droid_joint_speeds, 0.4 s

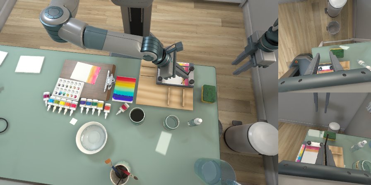R joints 95 -2 -96 87 -81 39 -4, 544 324 142, -1 71 -70, 100 1 0, 5. L joints 132 77 -122 103 -79 97 -64, 496 544 178, 0 0 -100, 100 4 0, 40. Torso joints 556. Base. Camera 863 145 770, -31 -5 -95, -12 99 -1

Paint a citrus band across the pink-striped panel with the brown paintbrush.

[0.00, 0.00, 0.00, 0.00, -0.01, -0.01, 0.00, 1.00, 0.00, 0.00, 0.00, 0.00, 0.00, 0.00, 0.00, 0.69, 0.000, 0.000, 0.000, 0.000]
